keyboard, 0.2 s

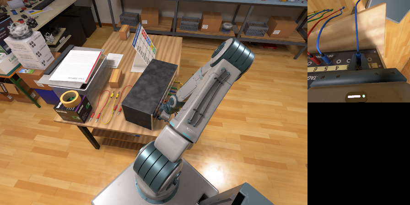R 41 805 514, -36 92 16, -39 1 -92, 13. Base. Head -44 52. Camera 1615, 0 79 62, 100 0 0

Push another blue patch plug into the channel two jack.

> d4 s1 z15
